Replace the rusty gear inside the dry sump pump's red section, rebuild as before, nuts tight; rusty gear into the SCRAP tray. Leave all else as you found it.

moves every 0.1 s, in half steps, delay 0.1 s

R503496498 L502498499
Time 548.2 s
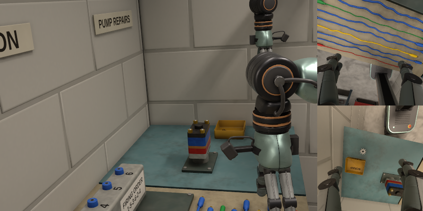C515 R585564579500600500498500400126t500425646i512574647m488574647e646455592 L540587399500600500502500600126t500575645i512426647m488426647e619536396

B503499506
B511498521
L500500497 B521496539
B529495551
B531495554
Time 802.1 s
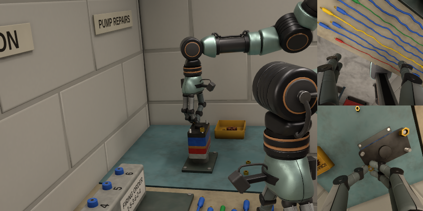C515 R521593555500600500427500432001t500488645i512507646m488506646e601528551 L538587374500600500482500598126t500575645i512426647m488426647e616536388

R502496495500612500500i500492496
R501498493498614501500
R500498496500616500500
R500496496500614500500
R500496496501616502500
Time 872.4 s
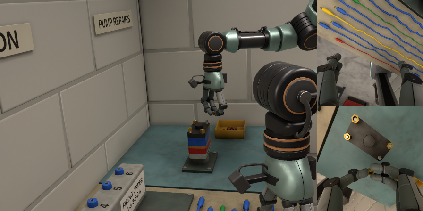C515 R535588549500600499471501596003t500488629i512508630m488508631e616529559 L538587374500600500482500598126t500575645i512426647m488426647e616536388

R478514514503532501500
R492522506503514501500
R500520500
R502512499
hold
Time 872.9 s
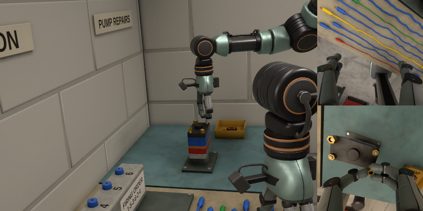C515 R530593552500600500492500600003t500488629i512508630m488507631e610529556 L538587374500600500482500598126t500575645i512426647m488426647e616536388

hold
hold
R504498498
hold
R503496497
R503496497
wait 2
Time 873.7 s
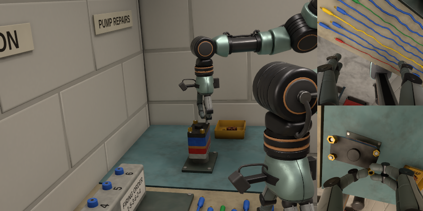C515 R530593551500600500491500600003t500488629i512508630m488507631e610529555 L538587374500600500482500598126t500575645i512426647m488426647e616536388

R504502498
R502506499
R503508501
R502506499
R504506498
R502506499
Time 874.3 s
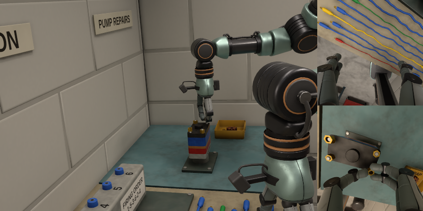C515 R530595551500600500491500600003t500488629i512508630m488508631e610530555 L538587374500600500482500598126t500575645i512426647m488426647e616536388

hold
hold
hold
Rt500501499i500499499m500499499
Rt500499500i500499500m500499500
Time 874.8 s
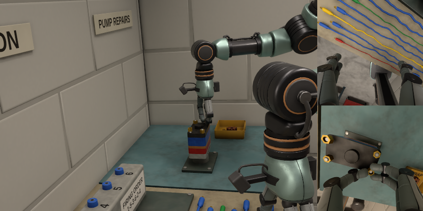C515 R530596552500600500491500600003t500488629i512508631m488507631e610530554 L538587374500600500482500598126t500575645i512426647m488426647e616536388

Rt500498500i500502500m500502500
Rt500498500i500503500m500503500
Rt500497500i500505500m500505500
Rt500493500i500509500m500511500
R502490499t500495500i500508500
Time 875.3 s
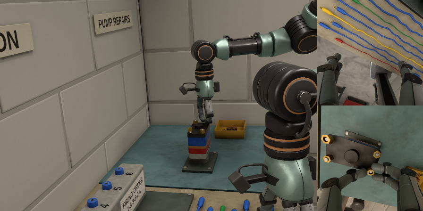C515 R530596551500600500491500600010t500484629i512512631m488511631e610530554 L538587374500600500482500598126t500575645i512426647m488426647e616536388

R504480498m500506500
R504468498t500499500
R502460499
R502462499
R502472499
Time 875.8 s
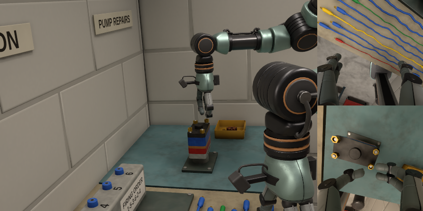C515 R530589551500600500491500600022t500480629i512519631m488519631e610529557 L538587374500600500482500598126t500575645i512426647m488426647e616536388

hold
hold
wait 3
Rt500494507i500507506m500506506
Rt500478515i500523515m500523515
Rt500463517i500542516m500542516
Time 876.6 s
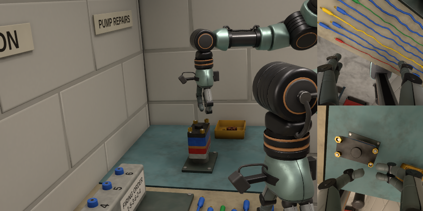C515 R530587551500600500491500600030t500476634i512523635m488523635e610528558 L538587374500600500482500598126t500575645i512426647m488426647e616536388

Rt500456509i500546508m500546508
Rt500468501i500531501
Rt500481497i500515498m500515498
Ri500505499
hold
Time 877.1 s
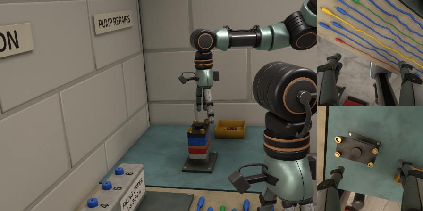C515 R530587551500600500491500600126t500428646i512572647m488572647e610528558 L538587374500600500482500598126t500575645i512426647m488426647e616536388

Rt500499500
Rt500505500i500496500m500496500
R502496499500488500500t500513500i500488500m500488500
R502496499500472500500t500512500i500488500m500489500
R502496499500446500500t500510500i500489500m500490500
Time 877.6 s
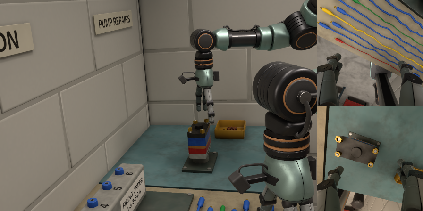C515 R530587551500600500488500599120t500431646i512568647m488568647e610528558 L538587374500600500482500598126t500575645i512426647m488426647e616536388

R502496499500422500500t500507500i500489500m500490500
R502494499500400500500t500505500i500489500m500489500
R504494498500390500500t500505500i500489500m500490500
R504496498500386500500t500506500i500489500m500490500
R503496501500382500500t500507500i500489500m500489500
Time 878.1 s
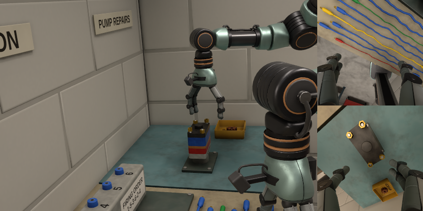C515 R530586551500600500423500564090t500443646i512550647m488551647e610528558 L538587374500600500482500598126t500575645i512426647m488426647e616536388

R503494501500382500500t500508500i500488500m500489500
R502494499500384500500t500509500i500488500m500489500
R502496499500386500500t500509500i500488500m500488500
R502494499500384500500t500509500i500488500m500488500
R502494499500384500500t500509500i500487500m500487500
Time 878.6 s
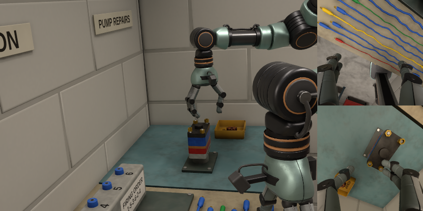C515 R530586552500600500408500462062t500455646i512533647m488535647e610527559 L538587374500600500482500598126t500575645i512426647m488426647e616536388

R504496498500382500500t500512500i500487500m500487500
R504496498500384500500t500512500i500494500m500488500
R502494499500386500500t500512499i500495499m500493499
R503494501500382500500t500513499m500496499
R503496501500386500500t500504499i500496499m500496499
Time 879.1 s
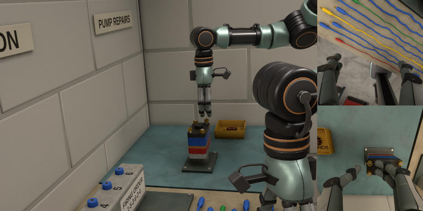C515 R530585552500600500491500400029t500472646i512519647m488518647e610527559 L538587374500600500482500598126t500575645i512426647m488426647e616536388

R502496499500388500500t500514495i500487496m500487496
R501496497500390500500t500504500i500499500m500500501
R503496497500410500500m500503501
R504502498500430500500t500499501i500502501m500502500
R504518500500456500500t500500501i500503501m500503500
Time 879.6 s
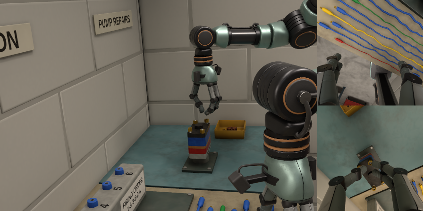C515 R530585552500600500578500438013t500483644i512513646m488513646e610527559 L538587374500600500482500598126t500575645i512426647m488426647e616536388

R504534498500474500500
R502532499501488502500
R502520499
R502510499
hold
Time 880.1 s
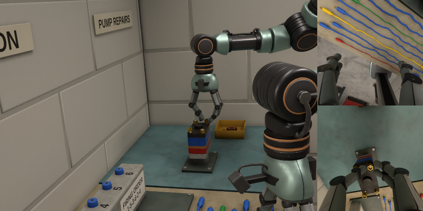C515 R530591552500600500590500457016t500483645i512516646m488516646e610529557 L538587374500600500482500598126t500575645i512426647m488426647e616536388

R502496499500500500500
hold
Rt500504500i500496500m500497500
R504498498500496500500m500496500
R502498499500494500500t500504500i500495500m500496500
R502496499500498500500i500495500m500496500
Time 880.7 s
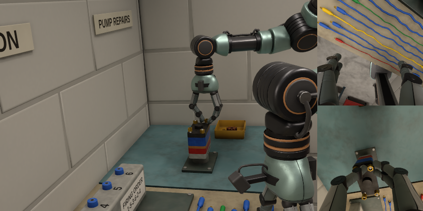C515 R530592552500600500591500458011t500486645i512513647m488514646e610529556 L538587374500600500482500598126t500575645i512426647m488426647e616536388

Rt500499500i500495500m500496500
R504498498500504500500i500495500m500496500
R504498498500510500500i500495500m500496500
R504498498500536500500i500501500m500496500
R502498499502566499500i500499500m500498500
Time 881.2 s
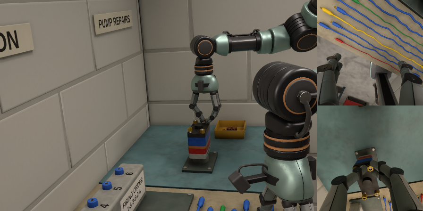C515 R530592552500600500590500456006t500485646i512507647m488508646e610529556 L538587374500600500482500598126t500575645i512426647m488426647e616536388

R502498499502590499500t500505499i500496499m500498499
R502498499501604502500t500508497i500493497m500496497
R502498499501612502500t500508497m500495497
R502496499500608500500t500508496i500493497m500494497
R504496498500610500500t500509496m500493497
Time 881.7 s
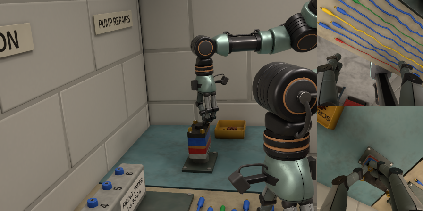C515 R530592552500600500529500404002t500487645i512505646m488507646e610529556 L538587374500600500482500598126t500575645i512426647m488426647e616536388

R504496498500612500500t500510496i500493497m500492497
R503496497501612502500t500508496i500494497m500493497
R503496497501610502500t500510496i500494497m500492497
R502496499500608500500t500511495i500493496m500491496
R502496499500610500500i500493497
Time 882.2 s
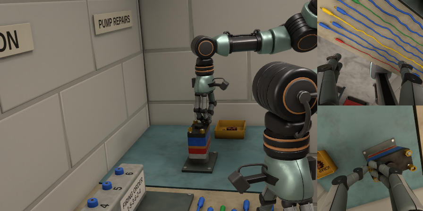C515 R531592552500600500433500426001t500487645i512504646m488507646e610529556 L538587374500600500482500598126t500575645i512426647m488426647e616536388

R501496497500612500500
R501496497500610500500
R502496499500612500500
R502496499501612502500
R502496499501610502500
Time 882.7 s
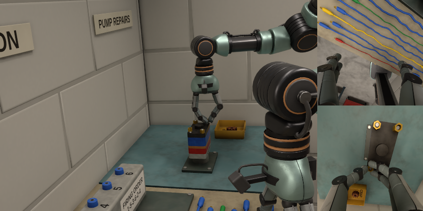C515 R530592552500600500404500530000t500488645i512504646m488507646e610529556 L538587374500600500482500598126t500575645i512426647m488426647e616536388

R502496499500610500500
R502496499500612500500
R502496499500610500500
R502496499500612500500
R502496499500610500500
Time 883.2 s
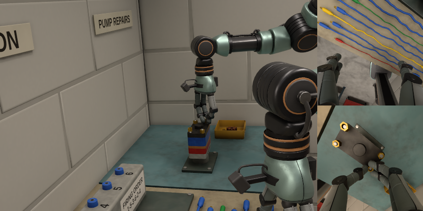C515 R530592552500600500466500594000t500488645i512504646m488507646e610529556 L538587374500600500482500598126t500575645i512426647m488426647e616536388

R502496499500612500500
R502496499500612500500
R502496499500610500500
R504496498502610499500
R504496498502600499500
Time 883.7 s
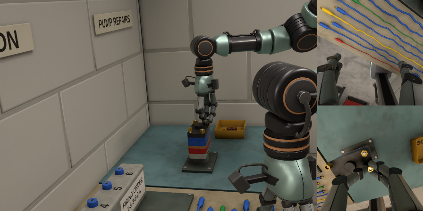C515 R530592552500600500571500571000t500488645i512504646m488507646e610529556 L538587374500600500482500598126t500575645i512426647m488426647e616536388

R504496498500584500500
R504496498500550500500
hold
hold
hold
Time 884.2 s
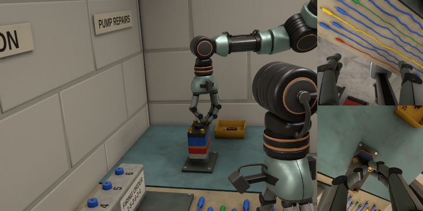C515 R530592552501600500596499528000t500488645i512504646m488507646e610529556 L538587374500600500482500598126t500575645i512426647m488426647e616536388

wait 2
R503494497
Rt500507497i500497499m500495498
Rt500508497i500496499m500494498
hold
Ri500495498
Rt500507497i500496498m500495498
R504494498t500502499i500499499m500498499
R504492498501492502500t500499500i500501500m500501500
R503492497501462502500t500498500i500502500m500502500
R503492497500430500500t500497500i500503500m500503500
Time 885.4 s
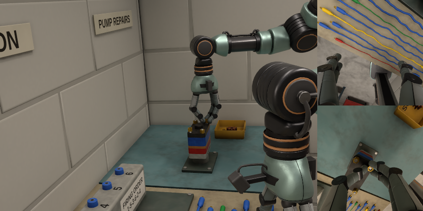C515 R530592552500600500595500531003t500486645i512505646m488508646e610529556 L538587374500600500482500598126t500575645i512426647m488426647e616536388

R503494497500406500500t500496500i500504500m500504500
R504498498500392500500t500496500i500509499m500507500
R504498498500388500500t500499500i500509499
R502498499500386500500t500501500
R502498499500384500500i500502500
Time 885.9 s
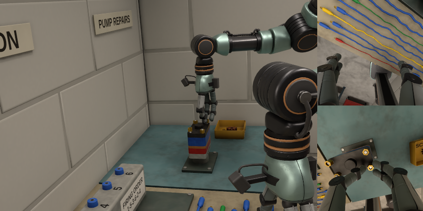C515 R530591551500600500539500592016t500482645i512515646m488514646e610529556 L538587374500600500482500598126t500575645i512426647m488426647e616536388

R504498500500386500500
R504496500500386500500i500498500
R504496498500386500500
R502498499500388500500
R502498499500386500500
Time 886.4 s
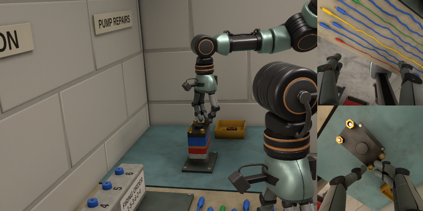C515 R531591552500600500439500579016t500483645i512516646m488516646e610529556 L538587374500600500482500598126t500575645i512426647m488426647e616536388

R502498499500386500500
R503496501500386500500
R503496501500386500500
R504498500500386500500
R504498498500384500500
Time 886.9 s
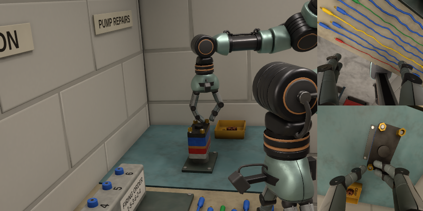C515 R530591552500600500401500485016t500483645i512516646m488516646e610529557 L538587374500600500482500598126t500575645i512426647m488426647e616536388

R502498499500386500500
R500496500500386500500
R502496499500386500500
R502498499500386500500
R502498499500384500500
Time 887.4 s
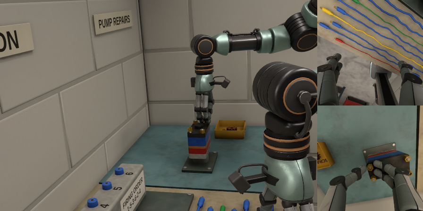C515 R530591552500600500465500406016t500483645i512516646m488516646e610529557 L538587374500600500482500598126t500575645i512426647m488426647e616536388

R502498499500386500500
R502496499501386502500
R501498497501396502500
R501498497500414500500
R502500499500442500500
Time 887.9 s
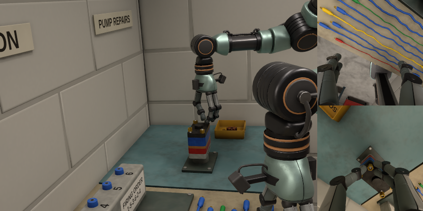C515 R530591552500600500562500422016t500483645i512516646m488516646e610529556 L538587374500600500482500598126t500575645i512426647m488426647e616536388

R504500498500470500500
R504500498500488500500
hold
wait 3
R502498499
hold
